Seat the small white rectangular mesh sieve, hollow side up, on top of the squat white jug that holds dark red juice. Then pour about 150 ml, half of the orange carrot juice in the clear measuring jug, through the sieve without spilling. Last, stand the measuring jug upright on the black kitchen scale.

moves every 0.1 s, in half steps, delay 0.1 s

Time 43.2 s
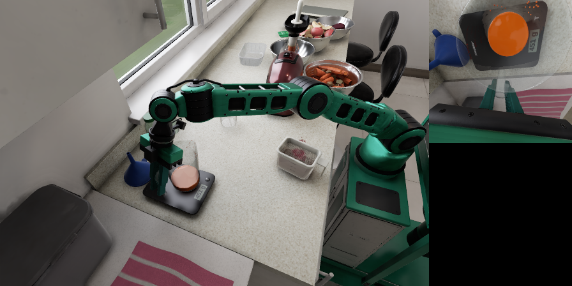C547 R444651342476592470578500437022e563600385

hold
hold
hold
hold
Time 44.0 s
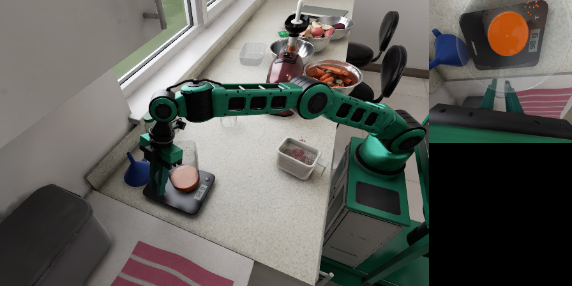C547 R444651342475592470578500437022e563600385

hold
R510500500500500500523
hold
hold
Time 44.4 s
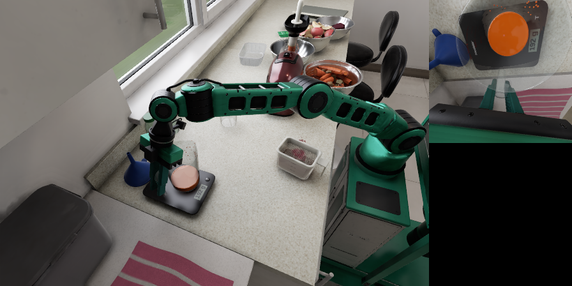C547 R444651342475592469578500437022e563599385

hold
hold
hold
R509490503
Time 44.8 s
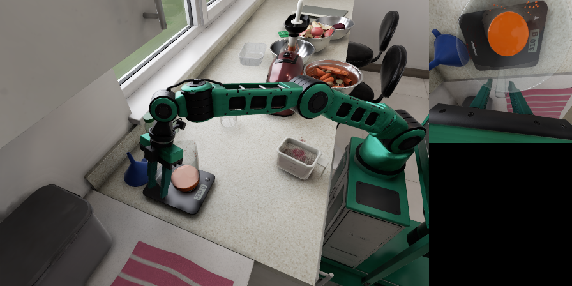C547 R444651342475592470578500437045e563599385

R516470509
R521446517497500502500
R523432520493500507500
R523422523486500512500
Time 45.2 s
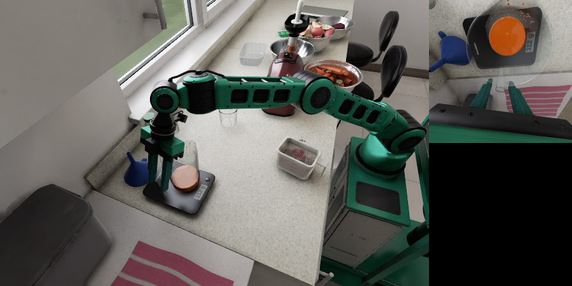C547 R446644345474591468578500437045e565597387

R529416521480500516500
R545422523480500516500
R568436519485500513500
R578452515490500510500
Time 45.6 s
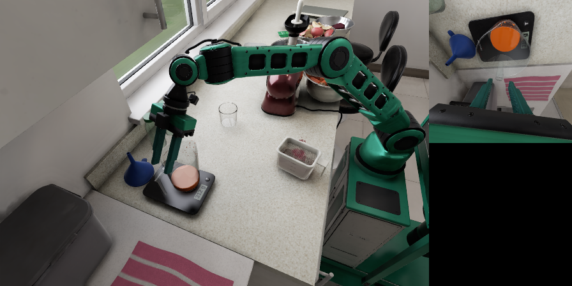C547 R453628349465584458578501437045e577579402

R578460515490500507500
R566468511492498506500
R554474512493498504500
R538480506
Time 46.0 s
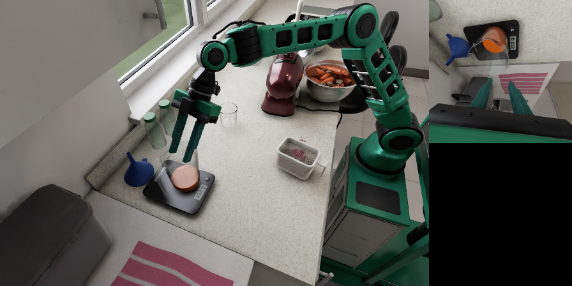C547 R468621352461579453578501437045e596563417

R521490503
hold
R504498499
hold
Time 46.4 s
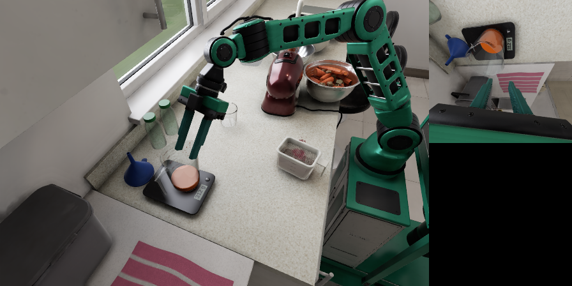C547 R470620353461579452578501437045e599562418

hold
hold
hold
hold
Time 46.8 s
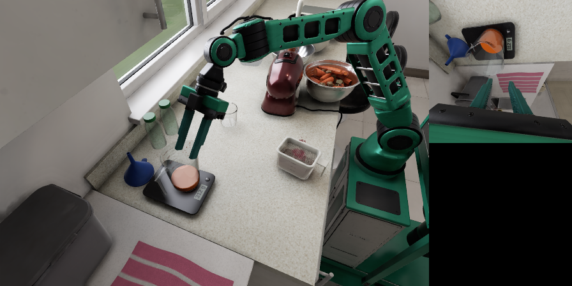C547 R470620353461579452578501438045e599562418

hold
hold
hold
hold
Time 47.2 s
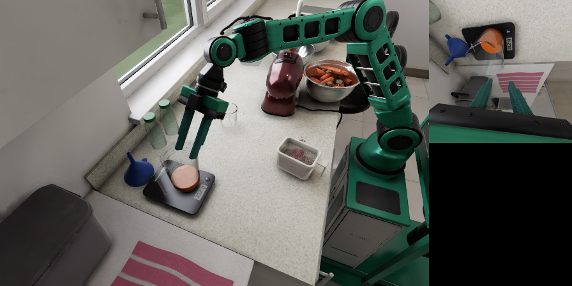C547 R470620353461579452578501438045e599562418

hold
hold
hold
hold
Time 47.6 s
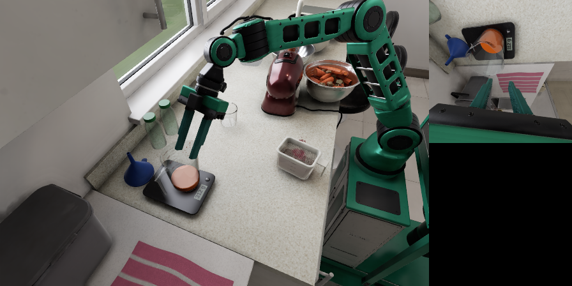C547 R470620353461579452578501438045e598562418

hold
hold
hold
hold
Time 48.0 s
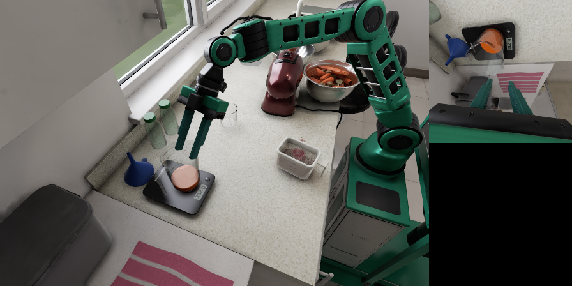C547 R470620353461579452578501438045e598562418

done
